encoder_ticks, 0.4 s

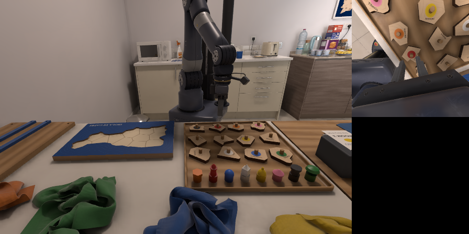R joints -48 13 113 0 54 -56, 263 226 891, 0 -1 -100, 97 24 -1, 30. Torso joints 421. Base. Camera 944 394 1170, -80 -45 -40, -47 88 -4
1502,2195,3338,2048,2663,1412,30,421,0,0,2048

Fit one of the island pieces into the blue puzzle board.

1501,2216,3352,2051,2626,1407,30,421,0,0,2048
